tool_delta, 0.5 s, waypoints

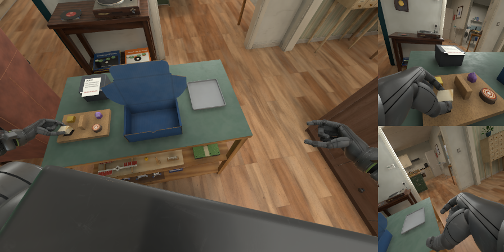R 353 398 207, -79 47 40, 45 0 89, 35, tips 12 6 104, 12 72 105, 5 36 62, -9 34 56, -18 32 50. L -539 577 314, 71 68 16, 23 0 -97, 11, tips 14 -23 105, 14 -56 105, 6 -38 53, -8 -36 46, -18 -35 43. Base. Camera 629, 0 87 50, 100 0 0

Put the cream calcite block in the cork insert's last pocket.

R500500500500500500501t500500500i500500500m500500499l500500500 L495503505509494492489t501479493i503521492m500500500r500500500l500501501 B500500500
